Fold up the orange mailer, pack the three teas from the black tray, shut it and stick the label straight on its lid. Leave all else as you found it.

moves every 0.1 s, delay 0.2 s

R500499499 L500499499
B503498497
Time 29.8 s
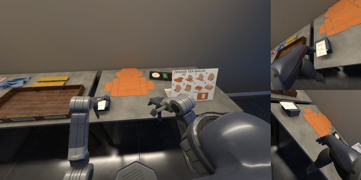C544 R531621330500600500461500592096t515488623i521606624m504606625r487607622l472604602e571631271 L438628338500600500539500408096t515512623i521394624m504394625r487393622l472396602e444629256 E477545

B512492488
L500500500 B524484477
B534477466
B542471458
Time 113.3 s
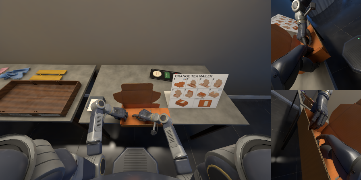C550 R511684324475596514417471547000t533578594i529610621m505540564r490538558l478538555e557632233 L474676320505600500400505497013t516458623i525430626m503430624r487422622l472428609e454634249 E500552

L504493500
L504492500
hold
L504494501
hold
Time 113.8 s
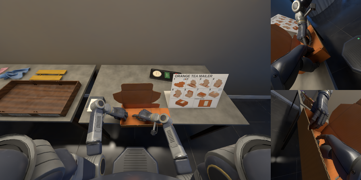C550 R511684324475596514417471547000t533578594i529610621m505540564r490538558l478538555e557632232 L474675320504600500400504497012t516457623i526430626m503430625r487422622l472428609e454634249 E500552

hold
Ri495470506 Lt502489496i495506500m501508501
Lt504480489i496507500
Lt504479489m500507501
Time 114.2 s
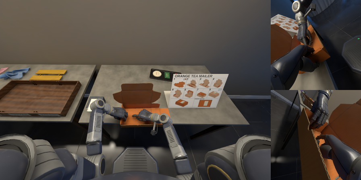C550 R511684324475596514417471547000t533578594i529610621m505540564r490538558l478538555e557632233 L474674320504600499400504497012t516457623i526430626m503430625r487422622l472428609e454634249 E500552

Li499505500
hold
Li498505500
Lt503479490i498506500
Ri496469505
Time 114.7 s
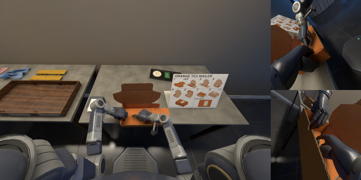C550 R511684324475596514417471547000t533578594i528610621m505540564r490538558l478538555e557632233 L474674320505600500400505497011t516458623i522431627m503431628r487422622l472428609e454634250 E500552

hold
hold
Lt503480491i501511498m501512498
Lt504479489i501513497m501511498
hold
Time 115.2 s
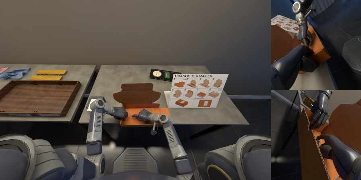C550 R511684324475596514417471547000t533578594i529610621m505540564r490538558l478538555e557632233 L474674320505600500400505497011t516458623i521431628m503431628r487422622l472428609e455634250 E500552

Lt503478489i499510498m501508498
hold
Lt502477489
hold
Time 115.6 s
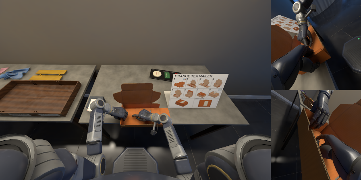C550 R511684324475596514417471547000t533578594i529610621m505540564r490538558l478538555e557632233 L474674320505600500400505497009t517458623i522435628m504434628r487422622l472428609e454634250 E500552

hold
Ri496470505
hold
hold
L503497501
Ri496471506 L503496501
L503495501
L503494501
L503494501
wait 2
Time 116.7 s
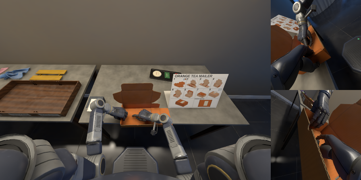C550 R511684324475596514417471547000t533578594i529610621m505540564r490538558l478538555e557632233 L474673320505600500400505497008t516458623i521435628m504435628r487422622l472428609e454634250 E500552

L504494501t504479489m500507498
Ri496470505 L504492501m500508498
L504491501m501509497
L504492501m501509497
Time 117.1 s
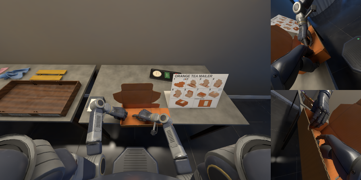C550 R511684324475596514417471547000t533578594i529610621m505540564r490538558l478538555e557632233 L474673320505600499400505497006t516457623i521436628m504436628r487422622l472428609e454634250 E500552

R504518496
hold
Li500507498
Li500508498
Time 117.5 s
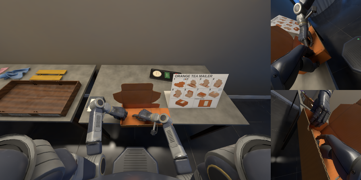C550 R511684324475596514417471547000t533578594i529610621m505540564r490538558l478538555e557632233 L474672319505600499400505497004t517457623i521437628m504437628r487422622l472428609e455634250 E500552

L504496502499500500500
L504499504489500501500t503479489
Ri495471505 L505503506479501502500e528492541
L505507506475501502500t502479489
L505511506475501502500
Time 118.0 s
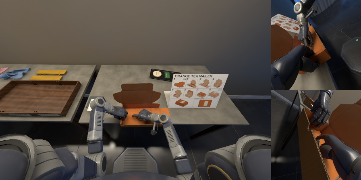C550 R511684325475596514417471547000t533578594i529610621m505540564r490538558l478538555e557632233 L474672320504600493400503497004t517457623i522438627m504438628r487422622l472428609e457634254 E500552

L504513505480501501500
L504514503486500501500
L504514502490500501500
L503517502492499501500
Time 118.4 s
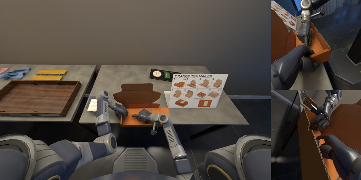C550 R511684325475596514417471547000t533578594i528610621m505540564r490538558l478538555e557632233 L474675321502592460400501498004t519457622i522438627m504438628r487422622l472428609e465629272 E500552

Ri498471506 L502517501
hold
Lt498477489i500507498m500506498
Lt496476489m500507498
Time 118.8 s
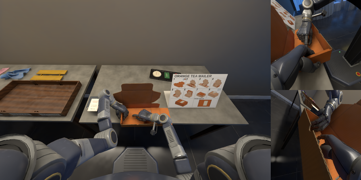C550 R511684325476596515417472548000t533578594i527610621m505540564r490538558l478538555e557633235 L475675323500590456400500500004t520459623i522440627m505440627r487422622l472428609e465627277 E500552

Lt494476488i499508497m500508497
Ri498469506 Lm500507498
L502514499499497501500t496488495i500503499m500503499
L501511497509498503500t501500500i501499500m500499500
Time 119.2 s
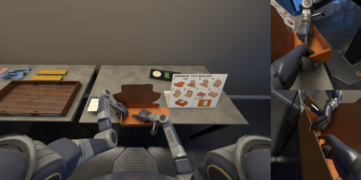C550 R511684325476596515417472548000t533578594i528611621m505540564r490538558l478538555e557633234 L475675322501590456400501500004t520459623i522440627m505441628r488422622l472428609e465627277 E500552

L501507495517498504500t501501500i501498501m500498500r499498500l500498500
L501504495523499505500t502502500i500496500m500496500r499496500l500496500
R503505496i495469505 L500499496523500504500t501502500i500495500m500494501r499494500l500495500
R503485496i495468505 L500494497518500502500t499509500i499490499m500490500r500491500l500492500
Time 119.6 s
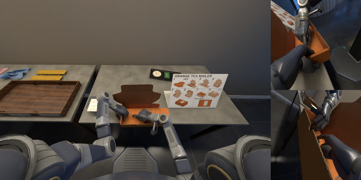C550 R511684325475596514417471548000t533578594i530611621m505540564r490538558l478538555e557632233 L475676321499596472400498498007t519463624i523440627m505441627r488422621l472428609e463631265 E500552

R508469496497501495500 L500486498511500500500t497513501m500489499
R515461496499503500500i497481501 L500478499505500499500t496510501i499495499m499494499r500497500l500497500
R526461496501506506500i501512499 L501470499501500498500m499498499r500502500l501502500
R536466495503509510500i502520498 L500465498500500496500t498502500r500505500l501505500
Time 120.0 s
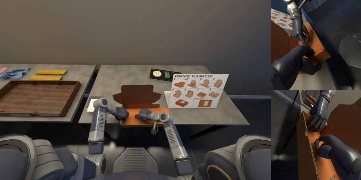C550 R513677323479597512416476549000t533577595i526584626m505540564r490538558l478538555e557632231 L475673319495600499400495497024t519470624i522431626m505432626r488413621l472420609e455634249 E500552

R542474495503511512500i503521497 L500465499500498493500i500501500m500501499r500507500l500506500
R545483495503511511500i502513497 L500467499500494489500t499501500r500507500l500506500
R548492497502512509500i501509497 L508477502501489489500r500507500
R551499500501514507500i501506498 L520492505501485491500r500507500
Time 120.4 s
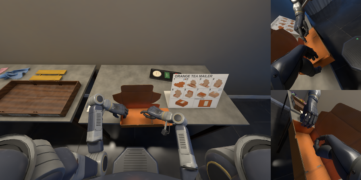C550 R526662321468593518427464558000t533578594i527600625m505540564r490538558l478538555e555630224 L475659319502600500400502496031t516476624i521430626m504430625r488417621l473424609e456634252 E500552

R554503504501515506500 L533502509501484494500r500507500l500501500
R556503508500515505500 L541505511501484496500r500506500
R549502513499514504500 L543512510500488499500
R535502516499512503500 L540523507499493503500
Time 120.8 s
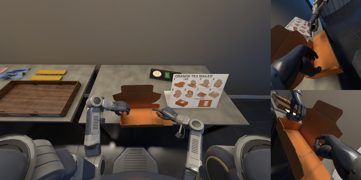C550 R546660321462589527442455568000t533578594i529609622m505540564r490538558l478538555e550630224 L481653321514599503403514479031t515476624i521431626m504430625r488425622l472427609e453634247 E500552

R519502522494509499500 L534533504499496506500
R506501529486505494500 L527541502498498508500
R498503532481502491500 L518543501498499508500
R496507531479500490500 L510540501498500507500
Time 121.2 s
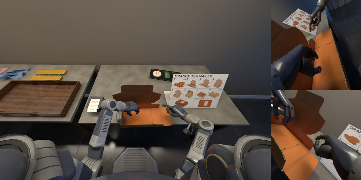C550 R565661329464588531460456580000t533578594i529609622m505540564r490538558l478538555e549633235 L500662326511599503407511464031t515476624i521431626m504430625r488429621l472428609e451634246 E500552

R493512521483499492500 L503528500499500505500e507500502
R489518508491498495500 L500512499
R486521500497497498500
R487519499499495498500 Lt499498500
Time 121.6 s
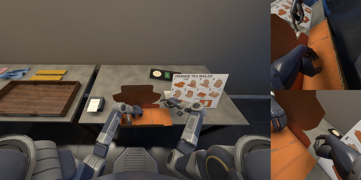C550 R564665341476597505457485589000t533578594i529610622m505540564r490538558l478538555e552634252 L505677326501600500407501463032t516477624i521431626m504430625r488429621l472428609e454634248 E500552

R494510494498491496500 Li500499500
R503500485496486494500 Lt499497500
R503495477499486493500
R496496471504490495500
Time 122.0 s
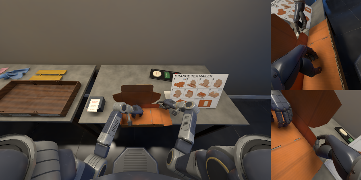C550 R559672340480598498449491585000t533578594i529610622m505540564r490538558l478538555e552634253 L506677327500600501407500463032t515477624i521431625m504430625r488429621l472428609e455634248 E500552

R484499469507495497500
R473500471507501498500 Lt498496500
R463501476506510499500
R455503482505520500500
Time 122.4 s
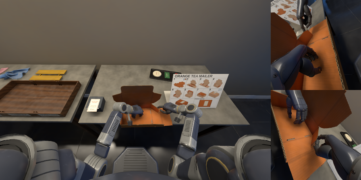C550 R558671329488599500436492576000t533578594i528610621m505540564r490538558l478538555e551634243 L505677327500600500407500463032t515477624i521431625m504430625r488429621l472428609e455634248 E500552

R454504491506523501500
R459504500509521500500
R469503507510515500500 Lt499496499
R480502509508509501500i501501499
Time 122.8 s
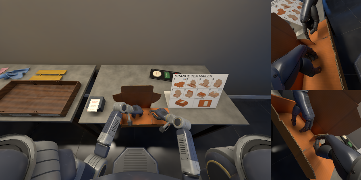C550 R540672322491599511456486589000t533578594i528609622m505540564r490538558l478538555e555628218 L505677327500600500407500463031t515477625i521430625m504430625r488429621l472428609e455634249 E500552

R489502508505505501500
R493502505503502501500i501502499
R500501501500500501500
R509499495497497501500
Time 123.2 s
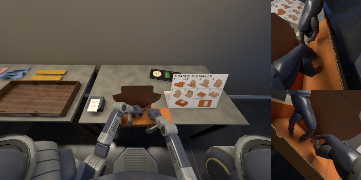C550 R531673325493597523471476593000t533578594i529609621m505540564r490538558l478538555e555626214 L506677327500600500407500463032t515477624i521430625m504430625r488429621l472428609e455634249 E500552

R517497492494493500500 Li500501500
R523496491492490499500
R529494494493487498500 Lt500495500
R534491500495484497500
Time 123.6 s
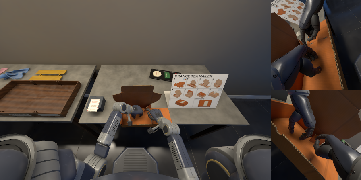C550 R534673324491598519467479592000t533578594i530610621m505540564r490538558l478538555e556626214 L506677327500600500407500463032t515477624i521430625m504430625r488429621l472428609e455634249 E500552

R535490505496483496500i499500500
R534490506497482495500
R525492505498486497500
R511496502 Li499501500
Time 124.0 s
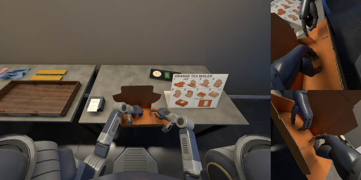C550 R548669323492599509447488584000t533578594i529610621m505540564r490538558l478538555e556630223 L505677327500600500407500463031t515476625i521430625m504430625r488429621l472428609e455634249 E500552

hold
hold
hold
hold
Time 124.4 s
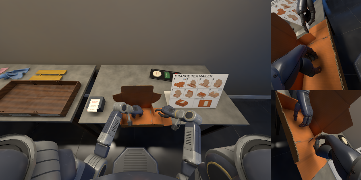C550 R554667323494600507437491577000t533578594i529610621m505540564r490538558l478538555e554632231 L505677327500600500407500463031t515477625i521430625m504430625r488429621l472428609e455634248 E500552

Li500501500
R500501501
Lt501494499
R500500501 Li501501500
hold
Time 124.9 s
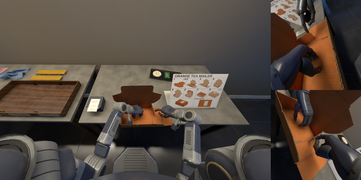C550 R554667324494600507437491577000t533578594i529610621m505540564r490538558l478538555e554632231 L505677327500600500407500463031t515476625i520430625m504430625r488429621l472428609e455634249 E500552

hold
R514500493502493498500
R529500486504487496500 Lt500494499
R536500482505484496500
R537500480505483496500
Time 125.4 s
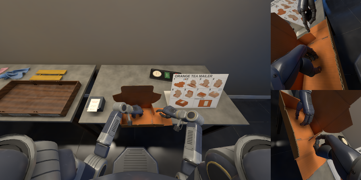C550 R557667323495600508434491574000t533578594i529610621m505540564r490538558l478538555e553632231 L506677327500600500407500463031t515476624i521430625m504430625r488429621l472428609e455634248 E500552

R530499479505485496500
R521499477504487496500
R511501472502490496500 Li499501500
R503503468501493496500 Lt499493499
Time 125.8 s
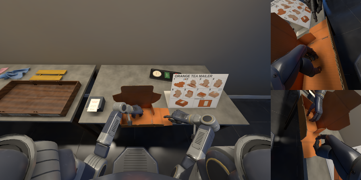C550 R572667313499599516416490554000t533578594i529610621m505540564r490538558l478538555e551633237 L505677327500600500407500463031t515477624i521430625m504430625r488429621l472428609e455634248 E500552

R498503471501495497500
R494503477500498498500
R488503485499504499500
R481503491498510500500 Lt500493499
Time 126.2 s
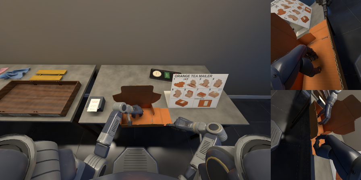C550 R574668301502598518411493545000t533578594i529610621m505540564r490538558l478538555e550631229 L505677327500600500407500463031t515476624i521430625m504430625r488429621l472428609e455634249 E500552

R478502493498513501500
R480500496498513501500
R490499511496506502500 Li501501500
R498498527494499503500
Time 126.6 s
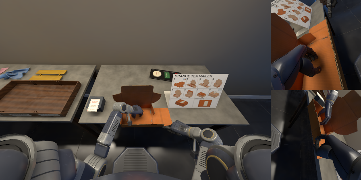C550 R566669296505599515419495558000t533578594i529610621m505540564r490538558l478538555e548626214 L505677327500600500407500463031t515476624i520430625m504430625r488429621l472428609e455634249 E500552

R496497535491498503500 Lt501493499
R489497535489499502500
R478495529491502499500 Li500502500
R467494522493504495500 Li500501500
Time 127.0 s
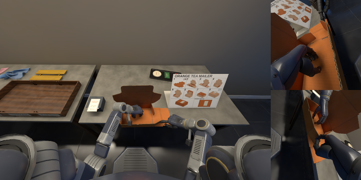C550 R563668307501600504419498559000t533578594i529609621m505540564r490538558l478538555e551630224 L505677327500600501407500463030t515475624i521431625m504430625r488429621l472428609e455634248 E500552

R460494510495506494500 Lt500496499
R459495500496507494500i500502500 Lt500497500
R464496491496506495500 Lt500499500
R471497486496505495500 Li500499500
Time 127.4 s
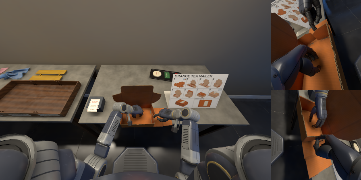C550 R549666314508599493424510564000t533578594i528609622m505540564r490538558l478538555e554632232 L506677327501600501407501463026t515472624i521432625m504430625r488429621l472428609e455634248 E500552

R480498486497503496500i501502499 Lt500501500
R488499489498501498500 Lt500502501
R493500492498500499500 Lt500503501i499499501
R496500495 Lt500504501
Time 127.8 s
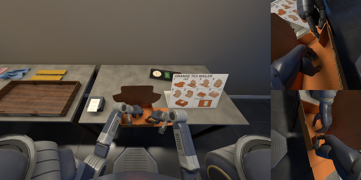C550 R538664309514598488429519568000t533578594i528610621m505540564r490538558l478538555e558631227 L506677327501600501407501463026t515472623i521431625m504430625r488429621l472428609e455634248 E500552

R502500503500499500500 Lt500505501
R509500510501498502500i501500500 Lt500505501
R516501514503497503500 L497507498t501506501
R521502514504497504500i501499500 Li500497500
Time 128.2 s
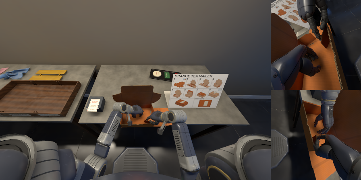C550 R538664309514598487428519567000t533578594i529612621m505540564r490538558l478538555e558631227 L506677327501600501407501463026t515472624i521432625m504430625r488429621l472428609e455634248 E500552

R525503509505498504500i500499500 Lt501507501
R528503504507498504500i500499500 Lt501507502i500496501
R529503501508498503500 Lt501508502i500496501
R526503500507499502500 Lt501509502
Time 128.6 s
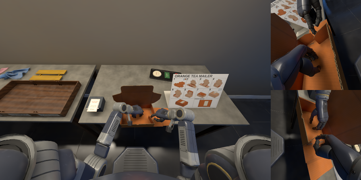C550 R546665313509599492425512565000t533578594i529611621m505540564r490538558l478538555e555632230 L506677327501600501407501463027t515473624i521432625m504430625r488429621l472428609e455634248 E500552

R515502499504500501500 Lt501510502i501495501
hold
R500499500 Lt501511502
hold
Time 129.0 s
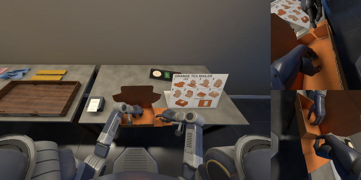C550 R556667314506600502424503565000t533578594i529610621m505540564r490538558l478538555e553631228 L506677327500600501407501463028t515473624i521431626m504430625r488429621l472428609e455634248 E500552

Lt501512501
R506503491503501501500 Li500497500
R517510476509504505500 Lt501513501
R526515464515507508500
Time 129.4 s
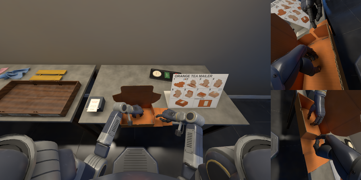C550 R556666314506600503424502565000t533578594i529610621m505540564r490538558l478538555e553631228 L506677327500600501407501463029t515474624i521430626m504430625r488429621l472428609e455634248 E500552

R531518459518508509500 Lt500510501i499498500
R530520462519509508500 Lt500499500i500502500
R526522471519510508500 Lt501491499i500506499m500502500
R520526482520512508500 Lt502483496i500510498m500504499
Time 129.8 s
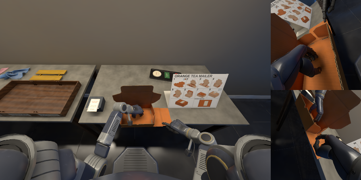C550 R568673300496597525432479570000t533578594i529610621m505540564r490538558l478538555e548624211 L506677327500600501407500463034t515478624i521428625m504430625r488429621l472428609e455634249 E500552

R514533491522515507500 Lt502478495i500512498m500505499
R509536498521516505500 Lt502483496i500506499
R505533503518514504500 Lt501494499i500501500m500501500
R503524513512510503500 Lt499515504i500490502m500494502
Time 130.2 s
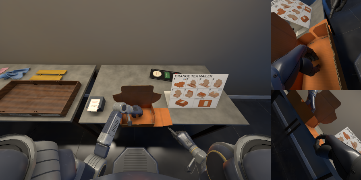C550 R576686293494584554451450571000t533578594i529610621m505540564r490538558l478538555e540622210 L506678327500600501407500463012t516464621i521438624m504435624r488429621l472428609e455634249 E500552

R501511526 Li500487503m500492502
R500494527 Lt499515503i500486503m500491503
R498478515 Lt499514502i500487502m500493502
R495465507499499500500i498503499 Lt499514502i500488502
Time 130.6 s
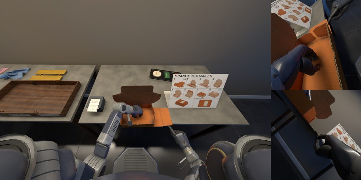C550 R577693301498575567461438568000t533578594i530609621m505540564r490538558l478538555e539627219 L506678327501600501407501463018t516467623i521435624m504432625r488429621l472428609e455634248 E500552

R490456505497497502500i498508498e497486474 Lt499512502
R483454503494494504500i498506498e502484471 Lt499511502
R478454502493492505500i498506498e505486475 Li501493501
R474459502492491506500i499506498 Li501495501
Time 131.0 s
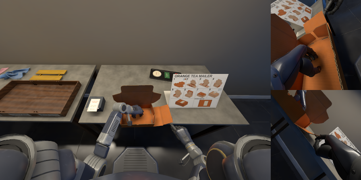C550 R574678304494577564459440569000t533578594i529607622m505540564r490538558l478538555e538623213 L506677327501600501407501463032t515475624i521428626m504428626r488429621l472428609e455634248 E500552

R468467501492490506500 Li501497501m500500501
R465475501493490505500 Li500499500
R464482501494491503500 Lm500501500
R465488501496494502500i502501499 Lt499503501i500501500m500501500
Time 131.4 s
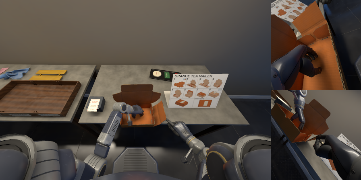C550 R561662304479583552454445570000t533578594i527612621m505540564r490538558l478538555e540618204 L506677327501600501407501463038t515479625i521425626m504428626r488429621l472428609e455634248 E500552

R468495500 Li500503500m500502500
R474499499i502500500 Lt499502501
R480500499 Lt499501500i500504499m500502499
R493500499499501501500i502499501 Lt499500500i500505499
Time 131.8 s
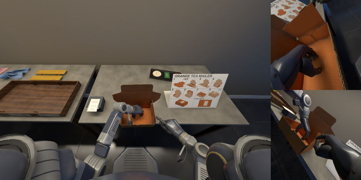C550 R547658304474585546451447569000t533578594i528612620m505540564r490538558l478538555e541614199 L506677327500600501407501463037t515480625i521426626m504429626r488429621l472428609e455634249 E500552

R510501498499503502500
R527504497498505504500 Lt499500500
R538506496497508506500i502498500
R543511495496509506500 Lt500499500
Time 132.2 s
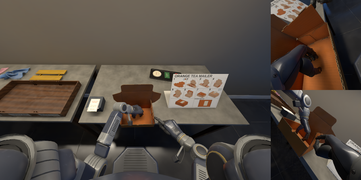C550 R547658303473584546455447571000t533578594i529612621m505540564r490538558l478538555e540612197 L506677327500600500407500463033t515478625i521431625m504430625r488429621l472428609e455634249 E500552

R544520494494510507500i501500500
R542525494493510508500i499500500e510514516
R540524494491510509500 Lt500498500i500499500
R537513497488508512500
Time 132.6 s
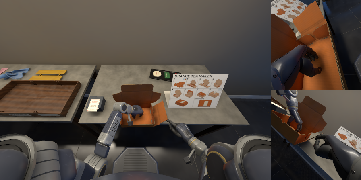C550 R566665300471585544471448580000t533578594i530610621m505540564r490538558l478538555e541618203 L506677327500600500407500463032t515478625i521431625m504430625r488429621l472428609e455634249 E500552

R533496503485504517500
R522488506487502516500 Lt500498499
R509493504493501508500
Lt500497499
